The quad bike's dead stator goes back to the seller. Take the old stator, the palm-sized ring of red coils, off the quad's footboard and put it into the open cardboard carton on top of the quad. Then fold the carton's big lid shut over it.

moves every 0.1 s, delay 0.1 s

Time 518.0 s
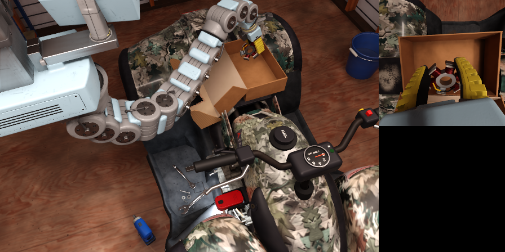C556 R554742517530594517550500413052e499698464

R496540493500501501500e495521489
R497537496e495521494
R499531499e496520498
R502526500e499515499
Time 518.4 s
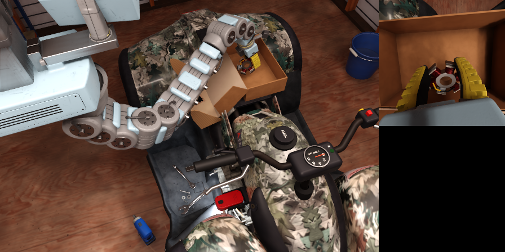C556 R552760514529594516549500413052e498706459

R503521501
R504515501
R502513502
R500513501
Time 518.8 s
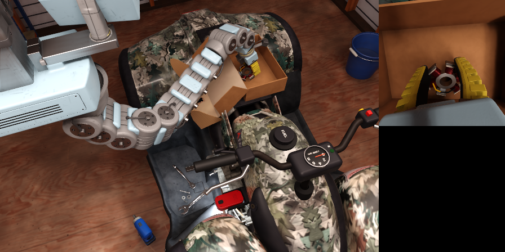C556 R553770514529594516549500413052e498712459

R500511500
R500506500
hold
hold
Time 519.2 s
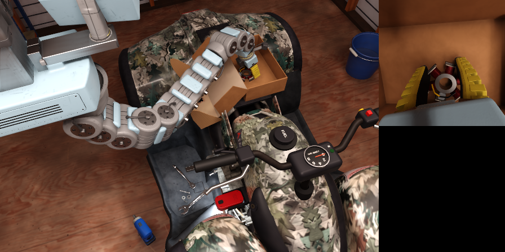C556 R553774514529595515549500413053e499714459

R501500500501500500523
hold
hold
hold
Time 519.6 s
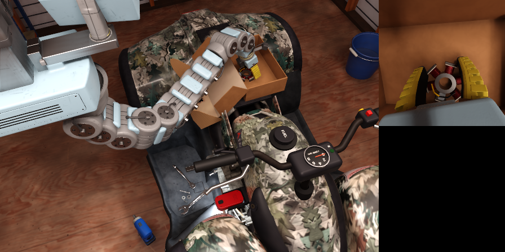C556 R554774514529594516549500413070e499714459

R500499500
R501493500
R501486501500500499518
R502479501
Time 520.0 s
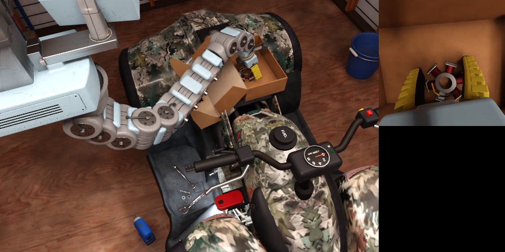C556 R553773514529594516549500413074e499713459

R501476500
R500471499
R496467499
R490464501501500499500
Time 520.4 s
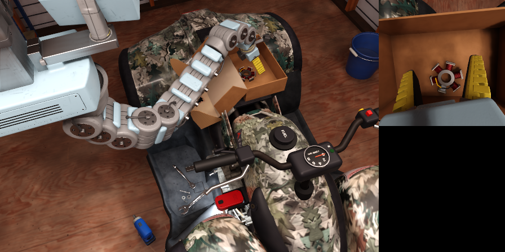C556 R554762514530594517549500413092e499708459

R485465502501500497500
R488480502
R495494501
hold
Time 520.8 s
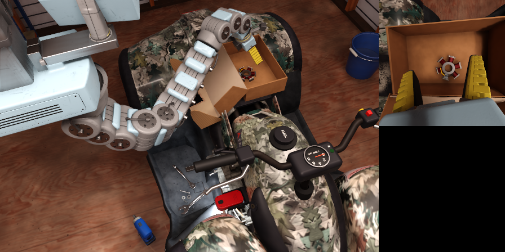C556 R549748515533593518549500413092e494703460

hold
hold
hold
R493501498501500498500
R487499498502500497500
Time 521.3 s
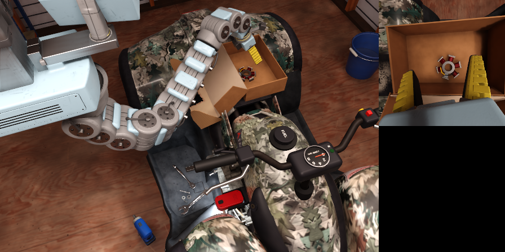C556 R549748514532593518549500413092e494702460

R485498497502500496500e469514507
R487496496502501496500e463518516
R484501494501502497500e462517518
R486501494501501496500e464514516
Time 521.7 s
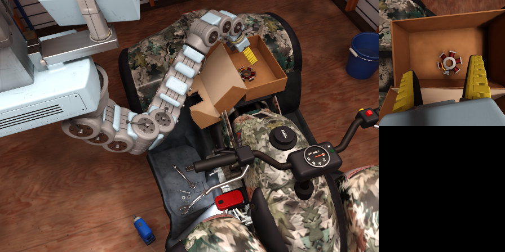C556 R543747513537590521548501413092e481708462

R483500496501501495500e459513516
R477498494502502493500e450512518
R472499493502502493500e446512517
R470500491502502492500e445511514
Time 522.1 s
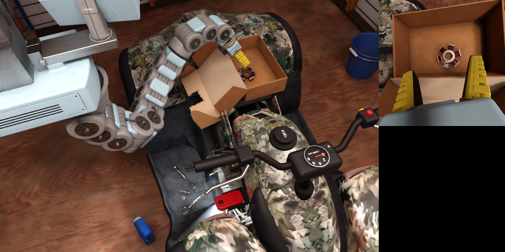C556 R536747510543587524547501412092e462714468

R469501491503503491500e441511509
R466504491503503490500e439512505
R466508491503503489500e438516500
R467511492504503487500e438521493
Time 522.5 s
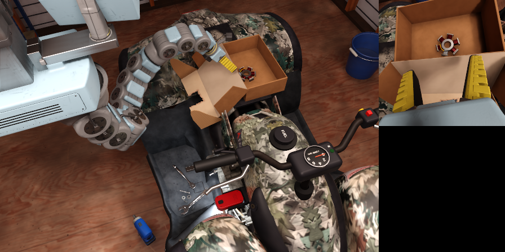C556 R522747505554580528544501410092e437718470

R467515491504503485500e437528484
R468519491504504484500e442541478
R468523492504504484500e451556471
R469524493505503483500e458564461
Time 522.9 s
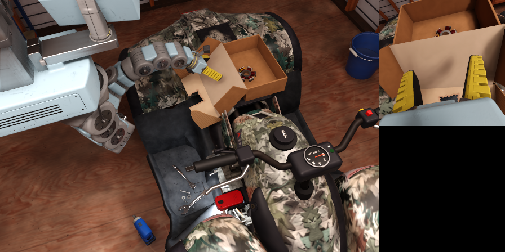C556 R508755500569566531540500409092e411730463

R468527493506504483500e460558455
R468529492506504483500
R468529494506502484500
R467530494505502485500
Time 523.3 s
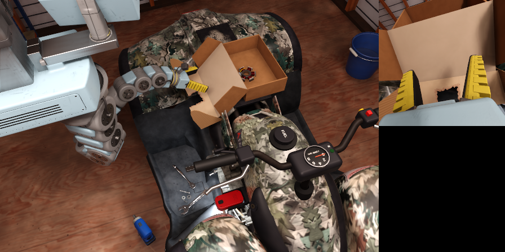C556 R494766495584545531535500406092e395754444

R464532493505502486500
R464533491505502486500
R465536490504502486500
R472536492505502486500
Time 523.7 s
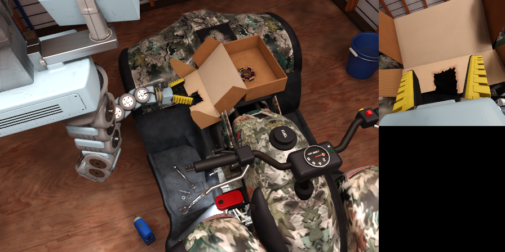C556 R479781491592522531532499405092e391776422

R483537496505502486500
R492537499504502487500
R501534501504501489500e528521503
R507530502503500490500e530517508
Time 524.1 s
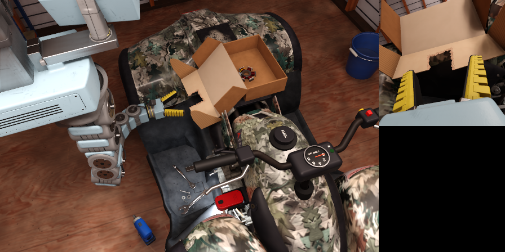C556 R470797489595498530530499405092e401791413

R513524504503501490500e525511516
R517519505503501491500
R522514506503500492500
R528509507502500493500
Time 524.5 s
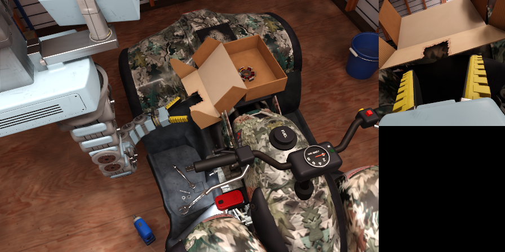C556 R475808490593480529530500405092e412797419

R533502509502500493500
R536495510502500494500
R535489510501501497500
R531485509500501499500
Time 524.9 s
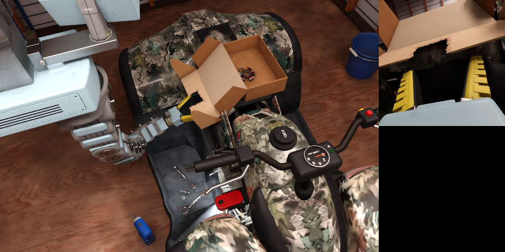C556 R490809494590467528530500405092e420797431

R526483508500500500500
R520486504
R510492502
hold
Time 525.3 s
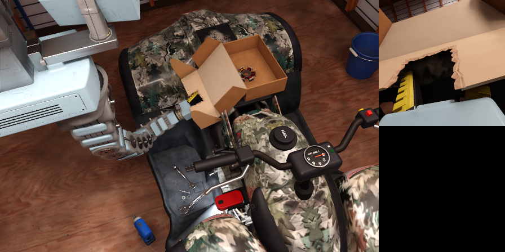C556 R502802498590465527529500404092e427794435

hold
hold
hold
R498490500
